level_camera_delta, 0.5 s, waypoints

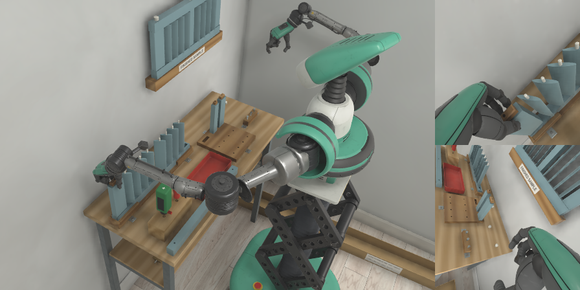R 333 975 1717, 0 100 1, -96 0 -27, 41, tips 16 9 116, 15 85 118, 6 43 74, -9 40 66, -21 39 59. L -292 1091 970, 7 100 -2, 73 -7 -68, 14, tips 21 -31 127, 22 -62 124, 1 -58 121, -10 -40 67, -22 -39 60. Base. Camera 1291, 4 68 74, 100 -6 0

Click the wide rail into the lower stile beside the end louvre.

R499500500500500500499t500500500m500500500r500500500l500500500 L500496500500500500486t499460482i498518493m503513493r500500500l500500500 B500500500
